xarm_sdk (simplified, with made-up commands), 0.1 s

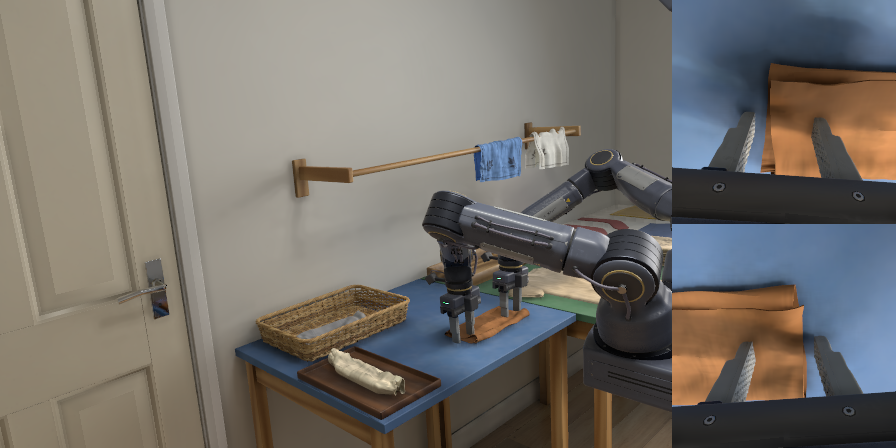R 525 -124 14, 1 4 -100, 0 -100 -4, 51. L 525 96 14, -1 -5 -100, 0 -100 5, 49. Base. Camera -386 1241 631, 76 -62 -20, -65 -76 -9
right.set_servo_cartesian([525.4, -123.6, 13.5, -177.7, -0.3, -0.1])
right.set_gripper_position(393)
left.set_servo_cartesian([525.1, 96.4, 13.7, 177.4, 0.3, -0.1])
left.set_gripper_position(378)
base.move(0.0, 0.0, 0.0)

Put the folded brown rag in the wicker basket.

right.set_servo_cartesian([525.4, -122.4, 11.8, -177.6, -0.3, 0.0])
right.set_gripper_position(378)
left.set_servo_cartesian([525.1, 95.5, 12.9, 177.1, 0.3, -0.1])
left.set_gripper_position(366)
